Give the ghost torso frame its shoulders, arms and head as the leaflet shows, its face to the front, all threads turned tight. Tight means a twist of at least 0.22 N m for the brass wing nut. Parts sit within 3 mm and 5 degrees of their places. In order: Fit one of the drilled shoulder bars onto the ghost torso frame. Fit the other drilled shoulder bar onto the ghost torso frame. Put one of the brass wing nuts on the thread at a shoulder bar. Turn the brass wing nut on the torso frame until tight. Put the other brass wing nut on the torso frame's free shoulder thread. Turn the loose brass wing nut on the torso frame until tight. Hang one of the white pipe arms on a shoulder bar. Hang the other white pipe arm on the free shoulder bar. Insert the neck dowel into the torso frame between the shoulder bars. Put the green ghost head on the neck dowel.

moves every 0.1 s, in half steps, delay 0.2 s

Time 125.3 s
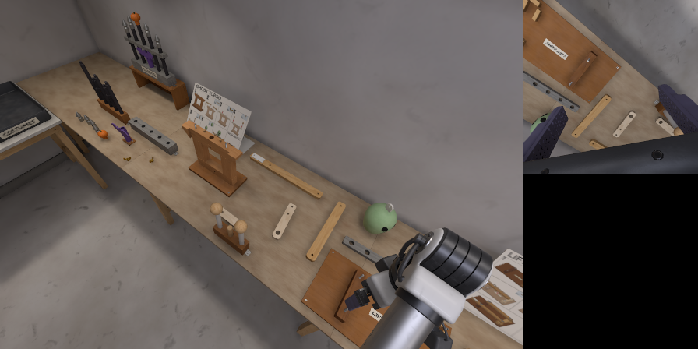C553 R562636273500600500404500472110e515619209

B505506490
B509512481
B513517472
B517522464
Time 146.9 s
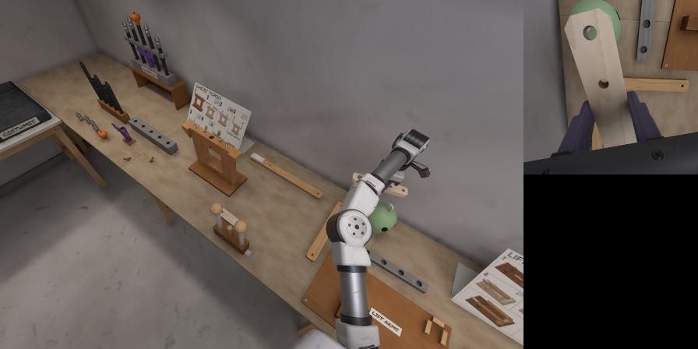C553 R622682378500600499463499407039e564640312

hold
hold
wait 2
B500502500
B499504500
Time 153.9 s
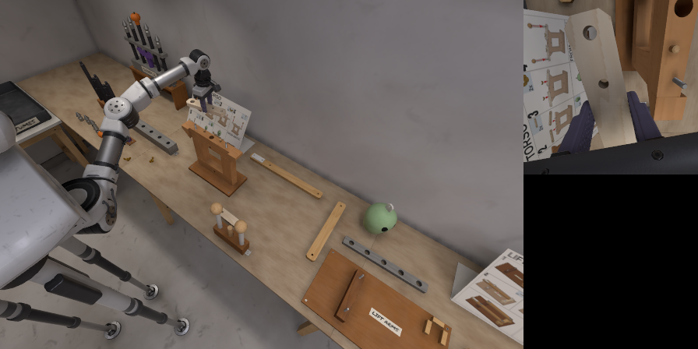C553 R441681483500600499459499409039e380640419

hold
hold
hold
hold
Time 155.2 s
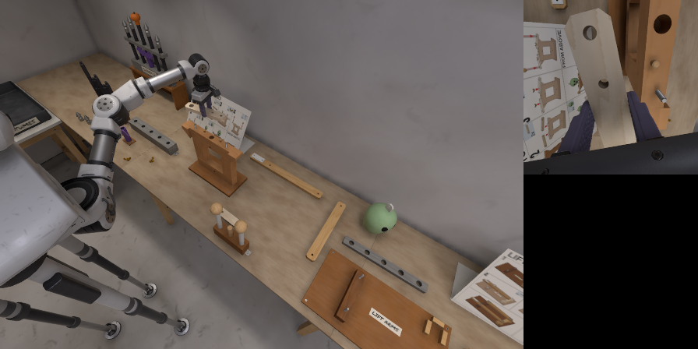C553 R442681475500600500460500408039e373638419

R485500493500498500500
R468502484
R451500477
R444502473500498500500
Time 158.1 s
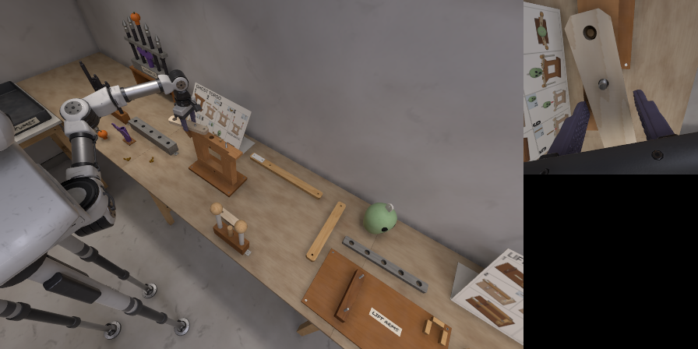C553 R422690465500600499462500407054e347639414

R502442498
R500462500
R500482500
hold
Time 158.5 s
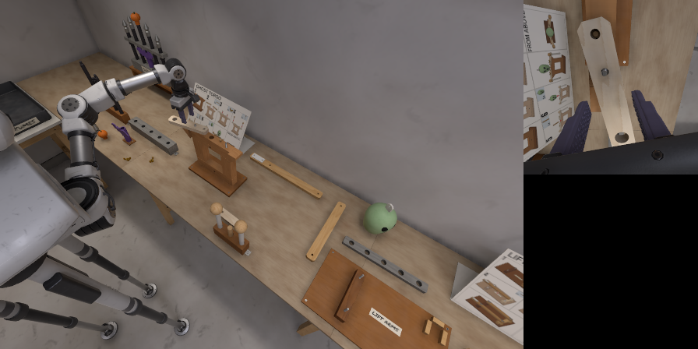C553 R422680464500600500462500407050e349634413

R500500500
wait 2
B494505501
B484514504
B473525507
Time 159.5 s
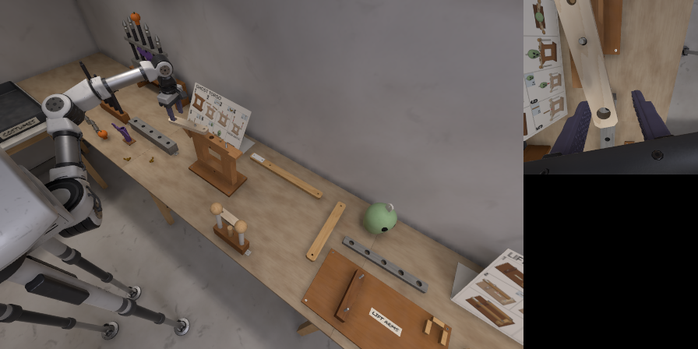C553 R400678464500600499464500407050e329634410

B481518504
B492507502
hold
hold
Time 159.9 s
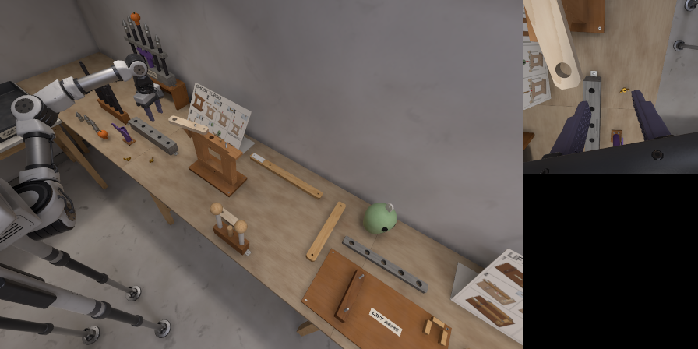C553 R385678462501600500466500406050e315634408

hold
hold
hold
hold
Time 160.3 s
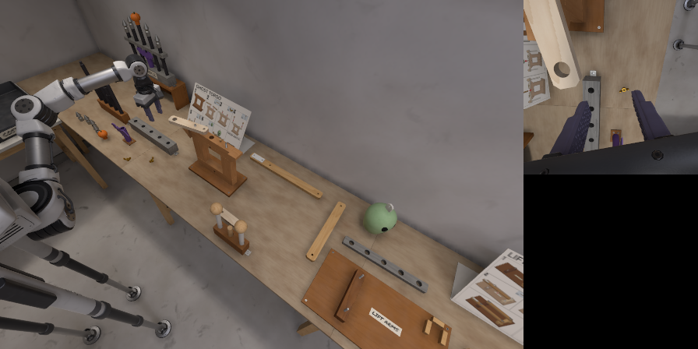C553 R387678462500600499465500406050e316634408

hold
hold
R510506488500488500500
R525516474500472500500
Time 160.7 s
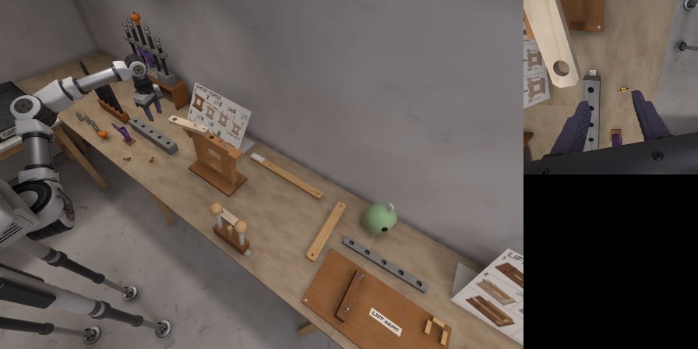C553 R387678462500600499466500406050e316634408

R548530452500450500500e507510507
R565540437500432500500e512518512
R575546424500420500500e519526518
R578550421500414500500e527520517
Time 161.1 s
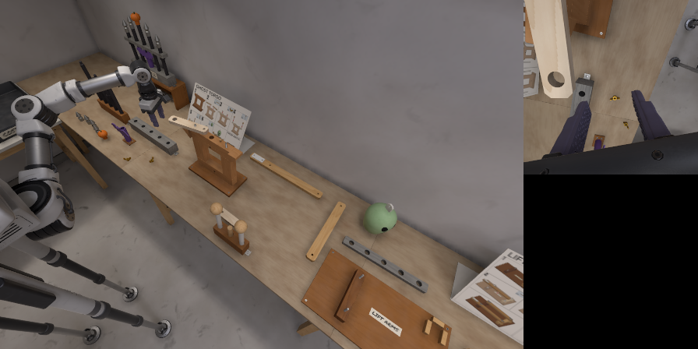C553 R397685452500600500504500400050e317635409

R578554421500412500500e534510514
R575558422500412500500e539522519
R573562426500412500500e543526520
R572566428500412498500e550518517
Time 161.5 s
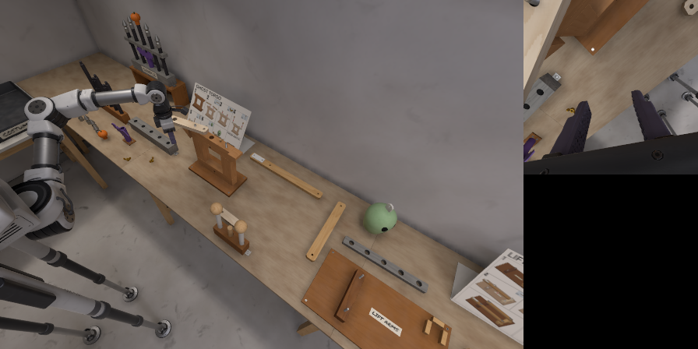C553 R413696436500600500560500420050e324639413

R570568430500412498500
R568572429500412498500
R565578433498412500500
R563582434498412500500
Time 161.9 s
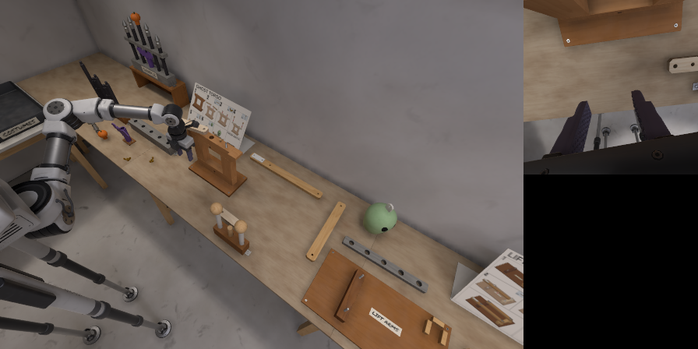C553 R425709423500600501593500463050e336641416

R563584436500412500500
R560586438500412498500
R560586438500412498500
R558586440500414500500
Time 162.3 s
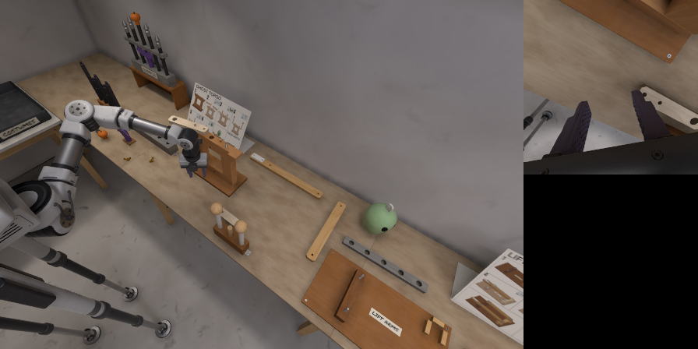C553 R438726410500600500597500523050e351644417

R555576445500422500500
R545564455500434498500
R531546467498454498500
R520528479498470500500e530506493
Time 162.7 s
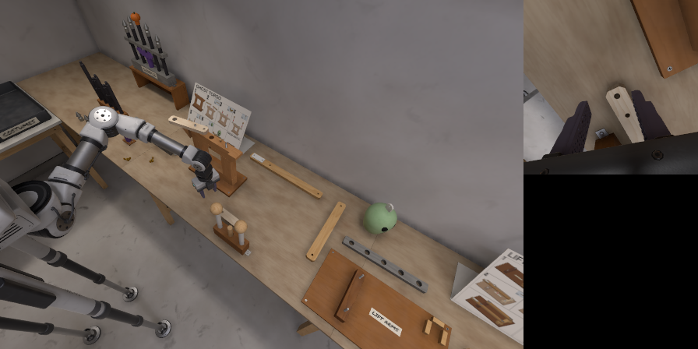C553 R449742399499600500571500570050e367650416

R510512492500486500500
hold
hold
R505512497
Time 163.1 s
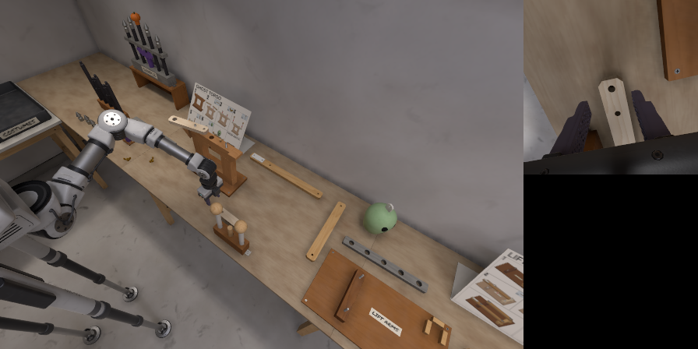C553 R451746396500600500561500579050e371650415

R509528494
R514548488500498500500
R514558488
R512560492
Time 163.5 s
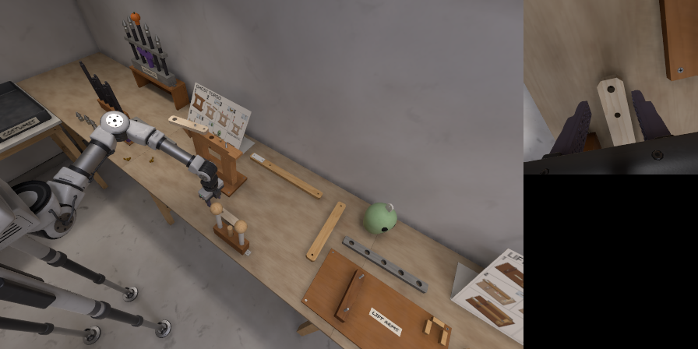C553 R453751395500600500561500579050e374654415

R507554495
R502542498
R502528498
R500514500
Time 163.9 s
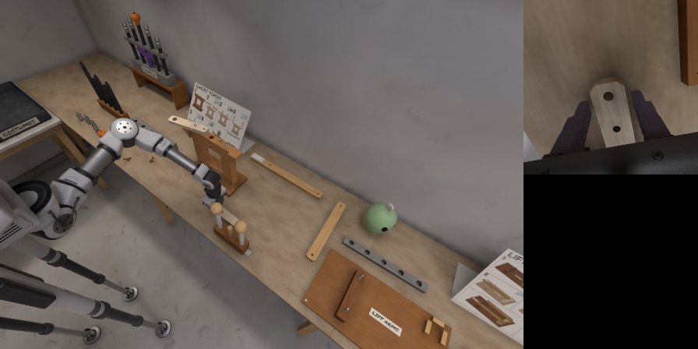C553 R454762393500600500560500580050e378660414

hold
hold
R500500500500500500460
R500500500500500500460
R500500500500500500460
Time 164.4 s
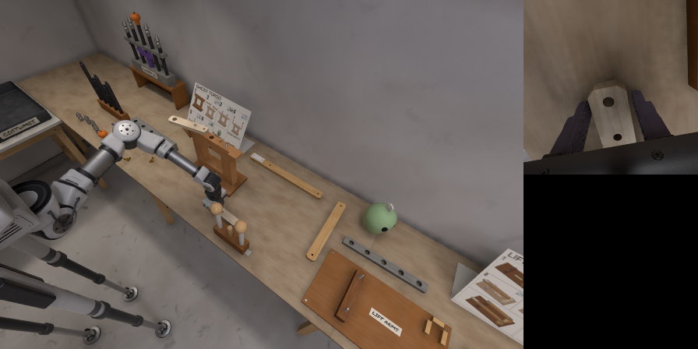C553 R454764393500600500560500580050e379661414

hold
R500500500500500500460
R500500500498500500490
R500500500500500500490
R500500500500500500490
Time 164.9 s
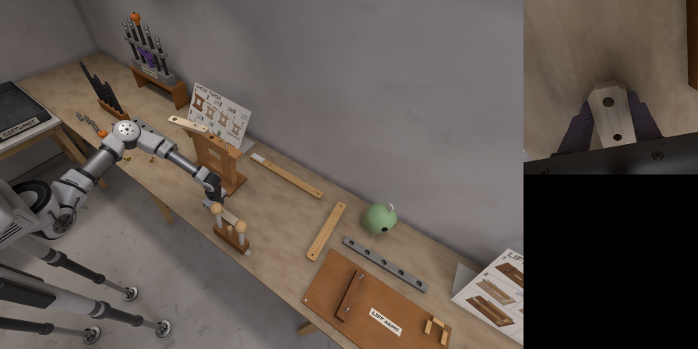C553 R454764393500600500561500580039e379662414

hold
hold
hold
hold
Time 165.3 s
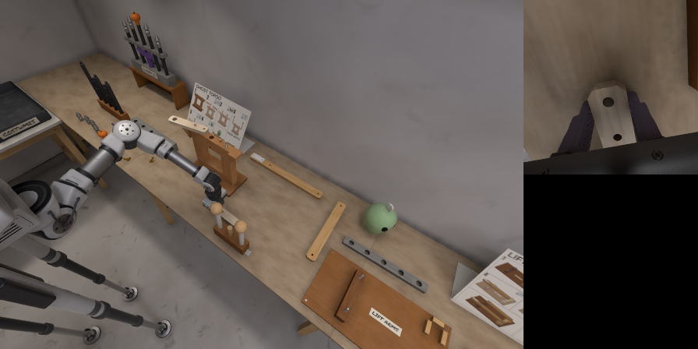C553 R454764393500600500561500580039e379661414

hold
R500482500
R500460500
R501430504
R499408504500502500500
R500388510500506500500
R499378516500508500500
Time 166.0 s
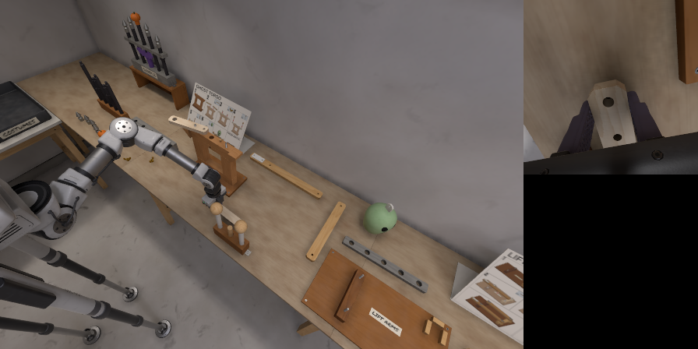C553 R455754394500600500561500580039e376654414

R500374522500508500500
R499374526500510500500
R498376530498510500500e469454492
R499378538498510500500e469484502
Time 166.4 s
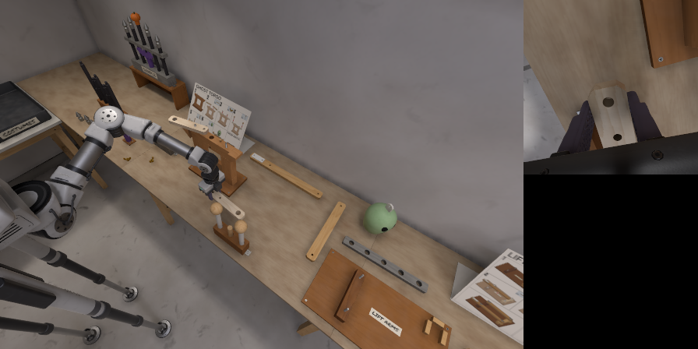C553 R454729397500600500565500576039e370641413

R500384553500510500500e477494504
R500390563500512500500e485504505
R498398575500510500500e493502503
R499406581500510500500
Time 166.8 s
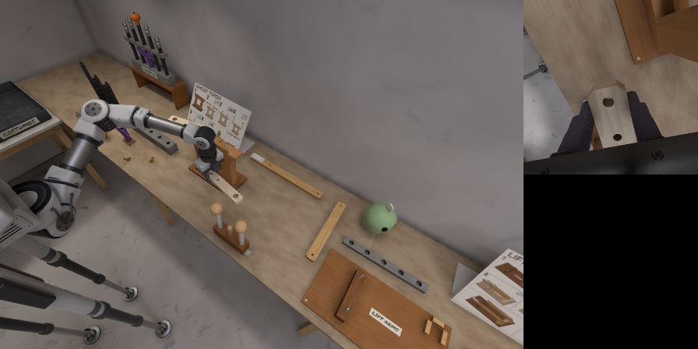C553 R454705406500600500570500571039e364638413

R499420581500508500500
R501436571502508500500
R500458553502506500500
R500476533
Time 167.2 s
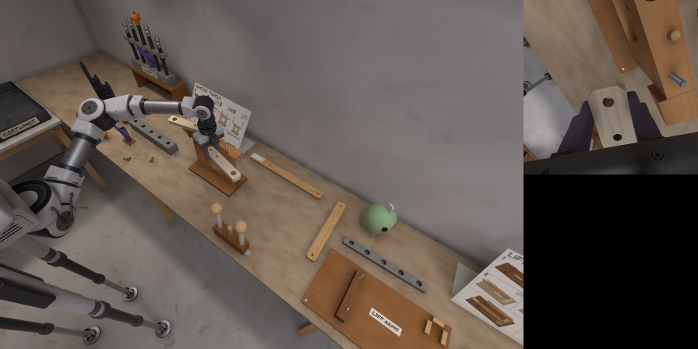C553 R454685424500600499576500565039e366636412

R501490516
hold
hold
hold
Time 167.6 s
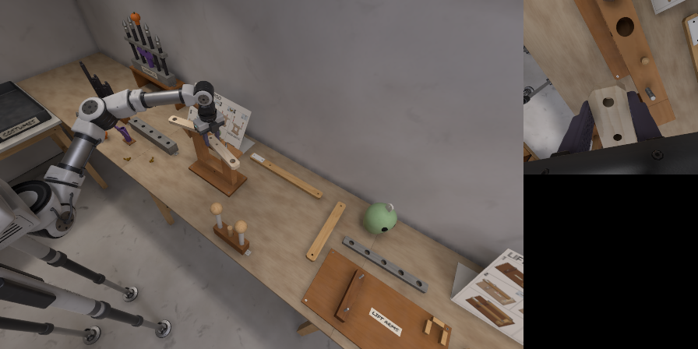C553 R454682429500600500577500564039e367636411

R508500512
R515502527
R525506541498500500500
R530508548
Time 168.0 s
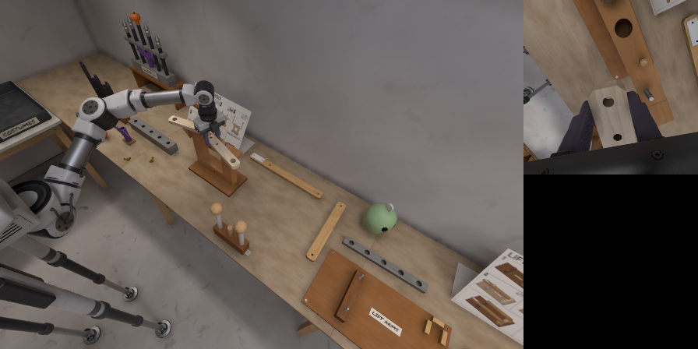C553 R455682430500600500577500564039e369636411

R526512544
R522518535
R512524521
R505530507
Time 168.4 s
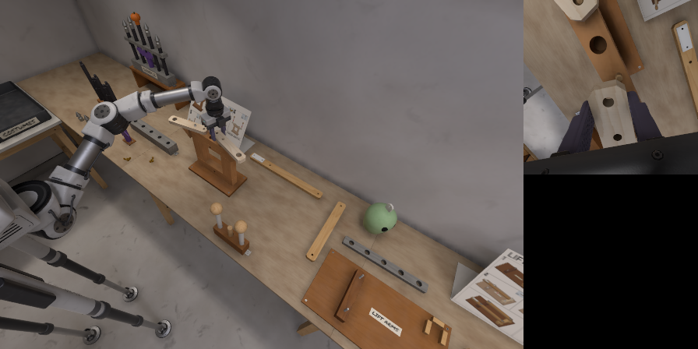C553 R461684439500600499577501564039e378640409

R500534502
R500534500
R500530500
R500524498
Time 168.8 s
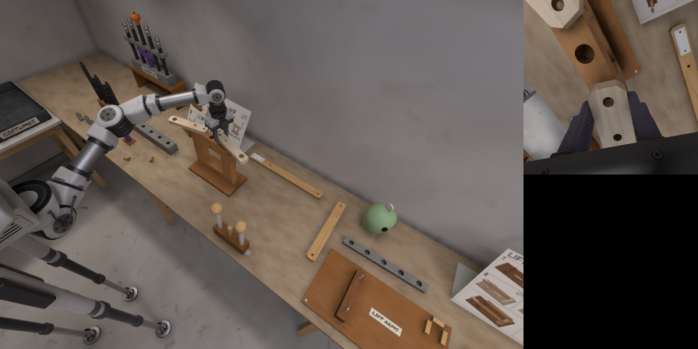C553 R462691441500600500577500564039e378643410

R500514500
R500504500
hold
hold
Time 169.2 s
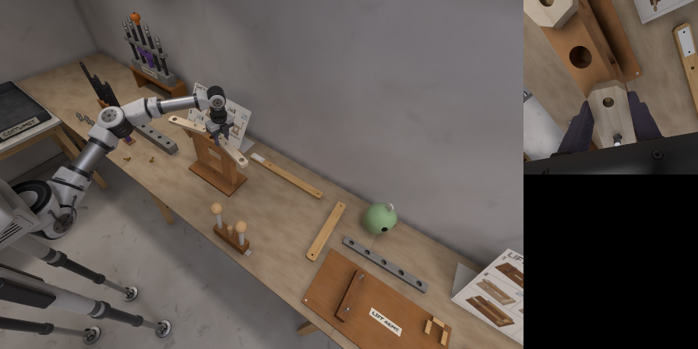C553 R462694441500600500577500564039e377644411

R500502500500500500515
hold
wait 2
R500500500
hold
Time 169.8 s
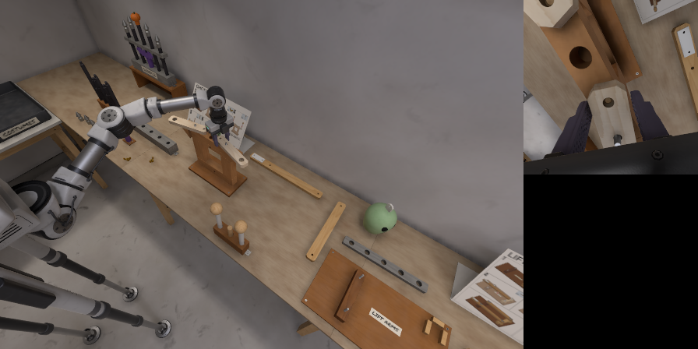C553 R462694441500600500577500564054e377644411

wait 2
R500480500
R498458502500500500497
R479434506500498500500
R451424511500494500500
